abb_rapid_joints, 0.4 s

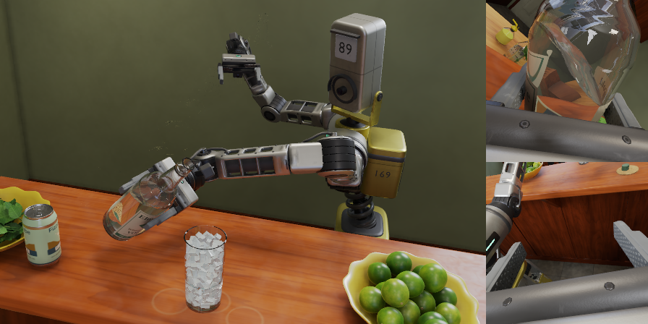R joints 77 23 -20 83 -58 98 -31, 413 -77 1325, -28 91 -31, 96 29 -1, 110. L joints -6 123 -7 95 30 -65 -34, 458 677 1277, 43 90 -7, 69 -27 67, 78. Torso joints 442. Camera 107 1495 1816, 16 -88 -44, -98 -20 6
T_ROB_R: MoveAbsJ [76.7,23.4,-19.9,83.0,-57.6,98.5,-30.8], vmax, fine, tool0;
T_ROB_R: g_MoveTo 110.0;
T_ROB_L: MoveAbsJ [-5.9,123.1,-6.7,94.8,30.3,-64.7,-33.6], vmax, fine, tool0;
T_ROB_L: g_MoveTo 78.0;
Set_torso [441.8];

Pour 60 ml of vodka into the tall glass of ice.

T_ROB_R: MoveAbsJ [76.6,23.6,-19.8,83.3,-57.5,98.5,-30.8], vmax, fine, tool0;
T_ROB_L: MoveAbsJ [-1.4,129.6,-12.9,102.3,34.6,-66.5,-45.2], vmax, fine, tool0;
T_ROB_L: g_MoveTo 68.1;
